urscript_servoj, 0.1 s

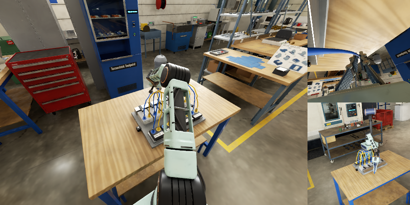R joints 35 59 22 66 -69 32 -110, 740 -383 78, 45 -48 -75, 73 69 0, 9. Torso joints 361. Base. Head -29 40. Camera -6 93 657, 67 -38 -64, -49 -87 0
servoj([0.6028, 1.0365, 0.3827, 1.1459, -1.2001, 0.5585, -1.9195])
rq_move(239)
set_torso([0.361])
set_base([0.000, 0.000, 0.0000])
set_head([-0.5142, 0.6986])

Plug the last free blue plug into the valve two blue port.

servoj([0.6435, 0.9491, 0.4589, 1.1597, -1.1082, 0.7113, -1.9642])
rq_move(255)
set_torso([0.363])
set_head([-0.5122, 0.6980])
